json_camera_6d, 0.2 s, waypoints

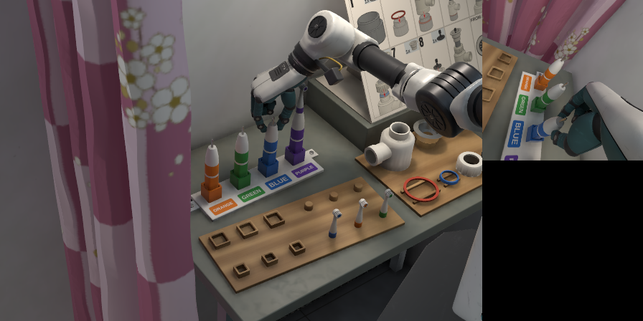R 58 -69 1598, -4 76 65, -98 11 -19, 8, tips 15 29 124, 16 59 125, 7 45 69, -10 42 62, -21 40 55. Base. Camera 1930, 4 -75 -66
{"arm": {"position": [0.058, -0.069, 1.598], "rotation": [0.214, 0.644, -0.735, -0.976, 0.107, -0.190], "gripper": 0.008, "thumb": [0.015, 0.029, 0.124], "index": [0.016, 0.059, 0.125], "middle": [0.007, 0.045, 0.069], "ring": [-0.010, 0.042, 0.062], "little": [-0.021, 0.040, 0.055]}, "base": [0.000, 0.000, 0.000]}

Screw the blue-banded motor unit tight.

{"arm": {"position": [0.057, -0.069, 1.598], "rotation": [0.214, 0.644, -0.735, -0.976, 0.107, -0.190], "gripper": 0.015, "thumb": [0.016, 0.025, 0.123], "index": [0.015, 0.065, 0.125], "middle": [0.007, 0.044, 0.069], "ring": [-0.010, 0.042, 0.061], "little": [-0.021, 0.040, 0.055]}, "base": [0.000, 0.000, 0.000]}
